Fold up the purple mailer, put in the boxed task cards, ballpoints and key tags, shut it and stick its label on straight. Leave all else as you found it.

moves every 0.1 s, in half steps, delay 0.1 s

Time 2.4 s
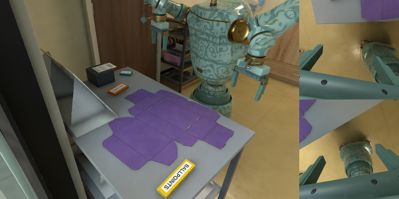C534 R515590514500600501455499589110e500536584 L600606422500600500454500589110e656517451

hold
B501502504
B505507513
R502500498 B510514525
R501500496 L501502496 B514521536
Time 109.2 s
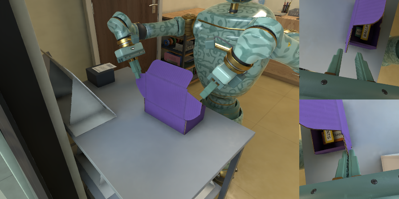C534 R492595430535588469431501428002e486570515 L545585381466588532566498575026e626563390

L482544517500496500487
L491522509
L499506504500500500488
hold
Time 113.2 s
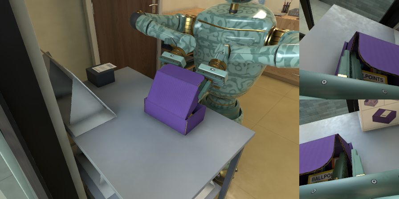C534 R512600439442555440429501570012e487554515 L548600403445553435422495562002e628554391

R489448534536476496503
R489454522541468504500
R496456515542462509503
R502456514542460511500
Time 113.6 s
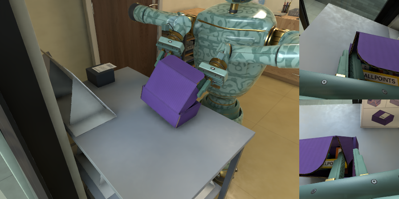C534 R512588446456572447415485550025e485546527 L547600406441553438425494566006e629554390

R506456511542458511503
R506460509545456513500
R512468496542454511504
R513476482538454510500
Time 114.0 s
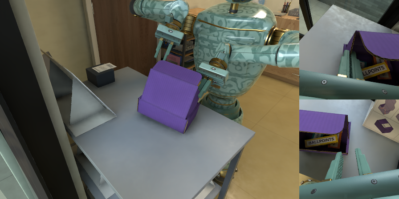C534 R513581447464583457407469518028e487541526 L548599404445553435422494562002e629554390

R517482469535452506500
R521494454531450505500
R523504442527448506504
R524510437527446504500
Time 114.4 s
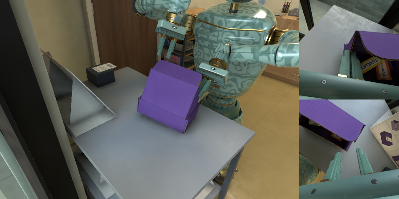C534 R517577441473591469410465473032e491539516 L548599403445553435421494561002e628554391

R523514442527448504500e533528426
R523522452521456503500
R519532467514468502500
R512534488507484503500
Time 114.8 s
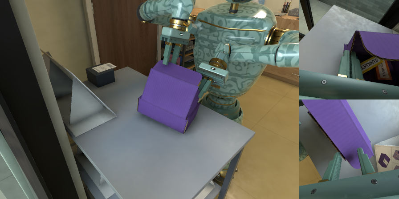C534 R522580428482596480429473435036e498545501 L548599403445553435421494562002e628554391

R510534500 L500506498500502498514
R508528501 L499506496497508496500
R502510500 L501500494495512495500
L513488508497510496500
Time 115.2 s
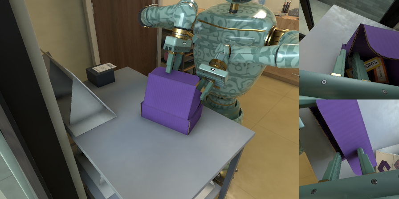C534 R524587426481596481434474430036e499549498 L548600402445553436423497564016e630554390

L524476521500504498497
L529472516503502495500
L530472499509502491495
L532472485512504486500
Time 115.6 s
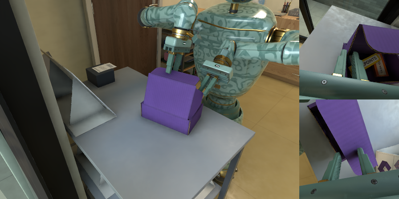C534 R524587427482596481434474430036e499549498 L552596405444555438425499567013e633551390

R502500502 L526472474516506483509
R505508505 L513474455528508483500
R510516511 L502476439542508485510
R512522512 L495480432548510486500
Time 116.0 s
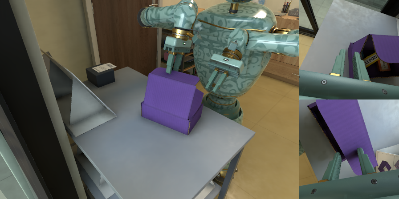C534 R524588427482596481434473430036e498549499 L557590397449572453429495570028e650549389

R512524510 L488486435548510486526
R510524511 L469502446546510481500
R508524511 L453520459542508473530
R505520507 L441534471540506469500
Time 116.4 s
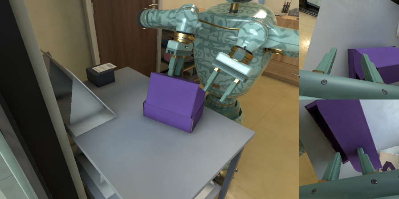C534 R527592430481596480434473430036e497551500 L553589384459590487432479570069e643551389

L436542480538506470517
R503508504 L432550495530506475500
L429554511521504480500
L428556532512502488500
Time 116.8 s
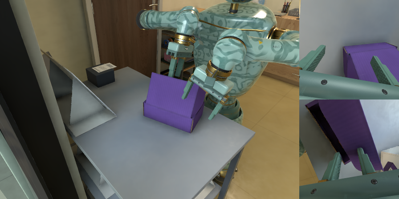C534 R527593430481596480434472430036e497552500 L538598381478596514430474567100e615555395

L431558548
L438564555
L444568554
L458568541
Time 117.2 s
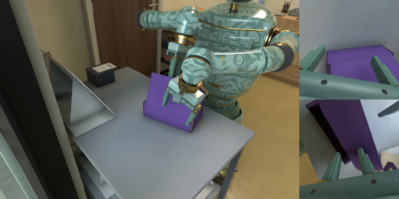C534 R527593430481596480434472430036e497552500 L525610389481596519430474566100e603561402

L476562528
L490540516
L495526509
hold
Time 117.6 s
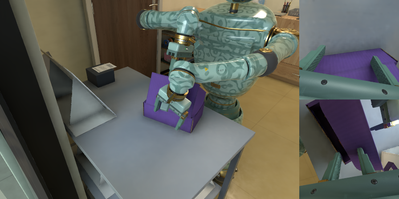C534 R527593430481596480434473430036e497552500 L519620396483596521430473566100e597567407

hold
R502500502502498498503 L502480486489496506484e525476480
R502496502502500498505 L512448474489496506464
R503492504502500500500 L527430465
